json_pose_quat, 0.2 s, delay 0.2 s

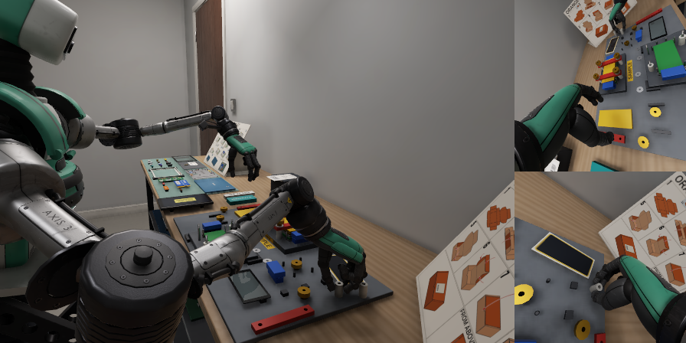R 592 -276 36, 1 -1 -100, 94 -33 1, 13, tips 15 31 124, 24 59 126, 6 60 125, -10 40 66, -21 39 60. L 579 227 148, 1 -1 -100, -50 87 -1, 65, tips 15 -7 124, 24 -87 125, 6 -87 125, -10 -40 66, -21 -39 60. Base. Camera 212 -714 400, 40 89 -23, 91 -41 1
{"right": {"position": [0.592, -0.276, 0.036], "rotation": [0.007, 0.816, 0.578, -0.001], "gripper": 0.013, "thumb": [0.015, 0.031, 0.124], "index": [0.024, 0.059, 0.126], "middle": [0.006, 0.060, 0.125], "ring": [-0.010, 0.040, 0.066], "little": [-0.021, 0.039, 0.060]}, "left": {"position": [0.579, 0.227, 0.148], "rotation": [0.003, -0.257, 0.967, -0.006], "gripper": 0.065, "thumb": [0.015, -0.007, 0.124], "index": [0.024, -0.087, 0.125], "middle": [0.006, -0.087, 0.125], "ring": [-0.010, -0.040, 0.066], "little": [-0.021, -0.039, 0.060]}, "base": [0.000, 0.000, 0.000]}

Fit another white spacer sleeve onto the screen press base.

{"right": {"position": [0.592, -0.275, 0.035], "rotation": [0.007, 0.816, 0.578, 0.000], "gripper": 0.000, "thumb": [0.015, 0.034, 0.124], "index": [0.023, 0.054, 0.125], "middle": [0.006, 0.057, 0.125]}, "left": {"position": [0.579, 0.228, 0.148], "thumb": [0.015, -0.006, 0.125], "ring": [-0.010, -0.040, 0.065]}}
